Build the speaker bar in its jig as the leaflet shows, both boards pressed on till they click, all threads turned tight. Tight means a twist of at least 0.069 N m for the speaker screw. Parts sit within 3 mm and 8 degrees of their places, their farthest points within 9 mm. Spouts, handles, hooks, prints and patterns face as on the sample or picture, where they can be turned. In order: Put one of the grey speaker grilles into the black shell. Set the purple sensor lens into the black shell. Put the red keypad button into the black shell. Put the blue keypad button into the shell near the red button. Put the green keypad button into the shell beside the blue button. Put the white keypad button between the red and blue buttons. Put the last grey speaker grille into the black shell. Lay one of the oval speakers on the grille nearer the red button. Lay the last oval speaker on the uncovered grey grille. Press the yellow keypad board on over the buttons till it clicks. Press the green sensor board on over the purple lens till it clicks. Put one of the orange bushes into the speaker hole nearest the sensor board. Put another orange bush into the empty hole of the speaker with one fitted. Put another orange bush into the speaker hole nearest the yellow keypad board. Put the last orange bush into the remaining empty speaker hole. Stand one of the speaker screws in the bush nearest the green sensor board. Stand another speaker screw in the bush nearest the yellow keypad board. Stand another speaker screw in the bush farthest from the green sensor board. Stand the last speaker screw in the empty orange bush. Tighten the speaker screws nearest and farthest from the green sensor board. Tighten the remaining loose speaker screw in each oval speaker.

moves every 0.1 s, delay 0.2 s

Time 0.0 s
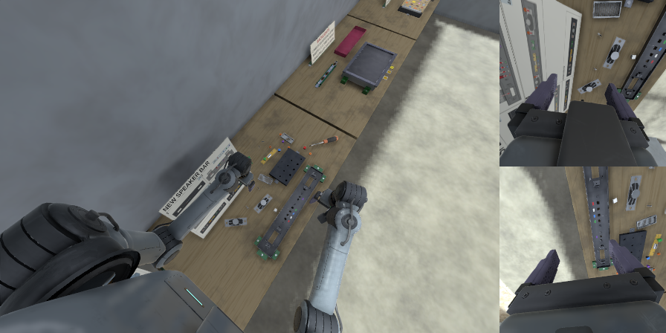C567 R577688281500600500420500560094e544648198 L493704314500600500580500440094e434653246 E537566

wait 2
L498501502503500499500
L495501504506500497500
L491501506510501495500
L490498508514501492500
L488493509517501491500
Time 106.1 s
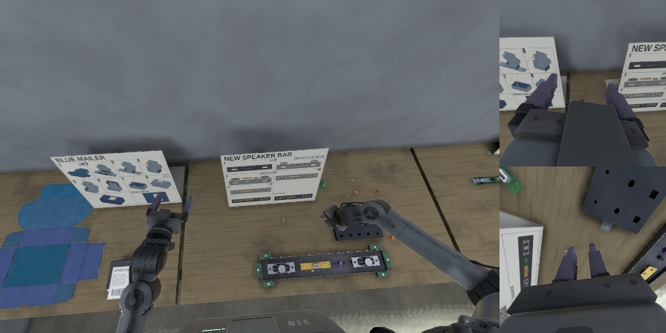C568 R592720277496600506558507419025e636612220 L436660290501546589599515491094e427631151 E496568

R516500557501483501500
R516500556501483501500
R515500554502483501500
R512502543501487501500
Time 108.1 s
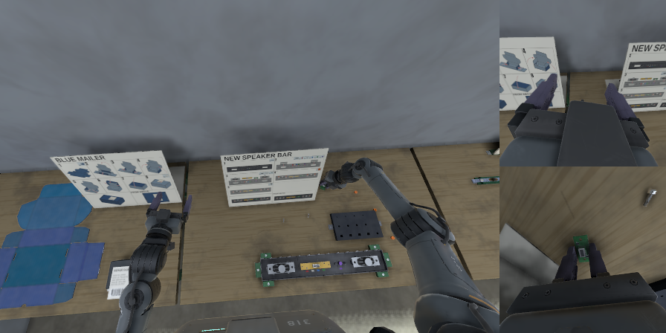C568 R604735320489599506587512453025e611623255 L436660290501546589599515491094e427631151 E496568

R500500500500500500483
hold
hold
hold
hold
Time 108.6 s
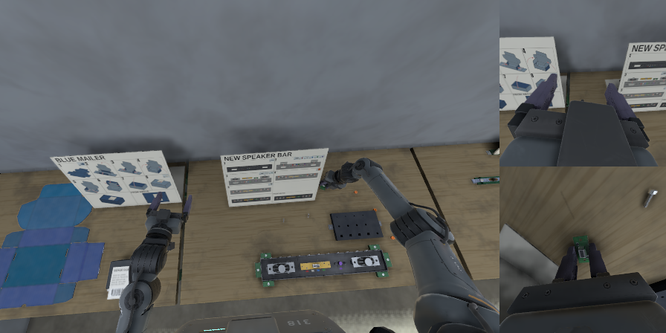C568 R604736320489599506587512453023e611623255 L436660290502546589599514491094e427631151 E496568

hold
hold
hold
R500493500
R500483499
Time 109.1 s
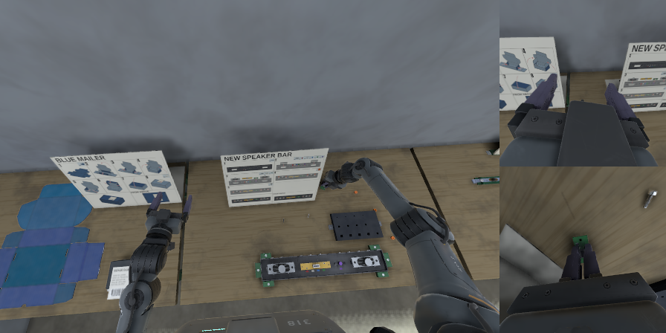C568 R604735320489599506587512453011e611623255 L436660290502546589599515491094e427631151 E496568

R501469499
R501462494500502500500
R501470481500506499500
R500483466499510499500e526494466
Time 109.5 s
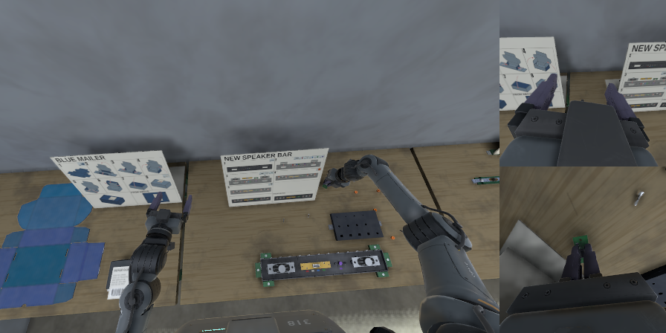C568 R604726319489599506587512453011e617620252 L436660290502546589599514491094e427631151 E496568

R500493451498515499500
R502498443498518499500
R503500440499519499500
R501501440499519499500
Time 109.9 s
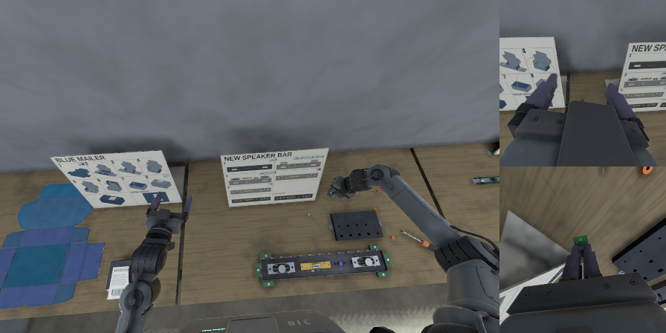C568 R604718302493600506577509437011e629616238 L436660290502546589599514491094e427631151 E496568

R501501439498519499500
R501500440498519499500
R502500439498518499500
R502501439498518499500
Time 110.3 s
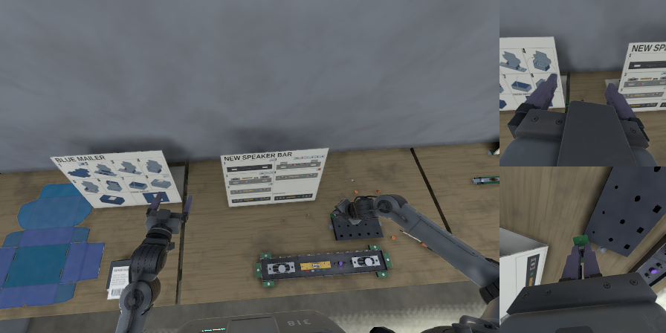C568 R604719276497600506556507418011e639608221 L436660290502546589599514491094e427631151 E496568

R502501440498519499500
R502500440498519500500
R502500441498518500500
R502501445498517500500
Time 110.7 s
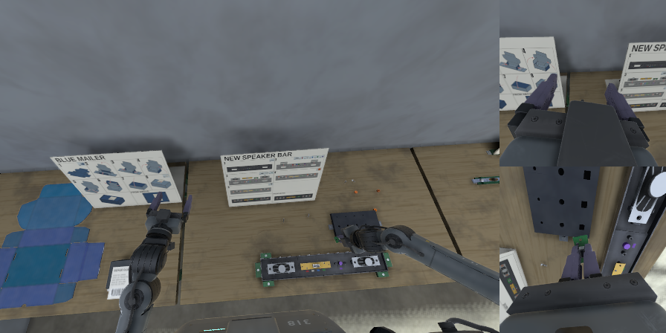C568 R605719249500600503531503405011e645595212 L436660290502546589599514491094e427631151 E496568

R501506457498513500500
R501512471498509500500
R500520486
R500522496500501500500
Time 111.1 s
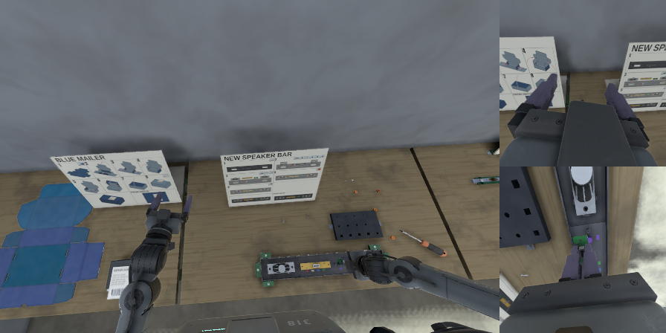C568 R605720228500600500508500400011e647587210 L436660290502546589599514491094e427631151 E496568

R499514500
R500505500
hold
hold
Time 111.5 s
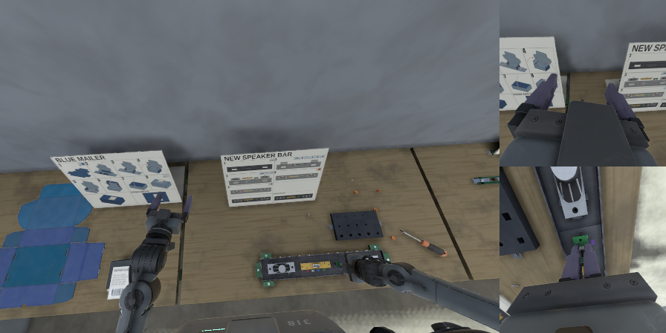C568 R605728225500600500506500400011e645594205 L436660290501546589599515491094e427631151 E496568

hold
R500501500
R501503501
R500504500
R500504500
R500504500
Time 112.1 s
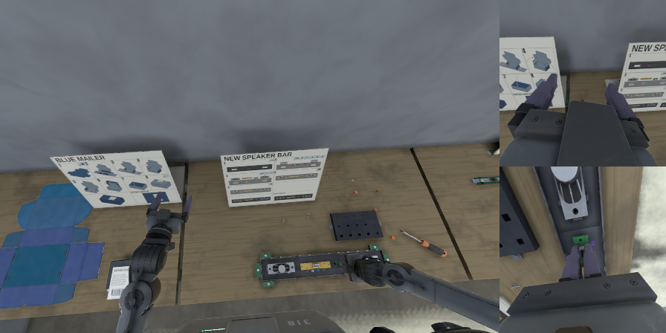C568 R605728225500600500506500400011e645595205 L436660290502546589599514491094e427631151 E496568

R500504500
hold
hold
hold
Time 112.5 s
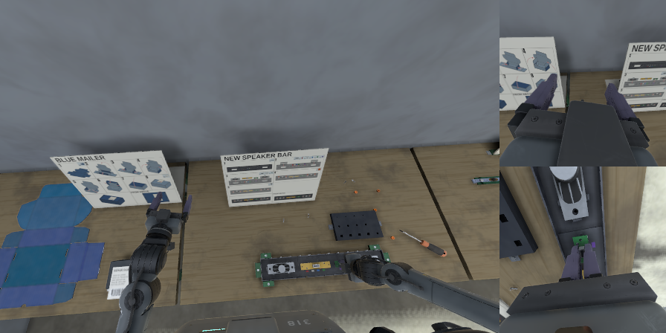C568 R605730225500600500506500400011e644597204 L436660290502546589599515491094e427631151 E496568

R500501500
R500502500
R500504500
R500507500
R500509500
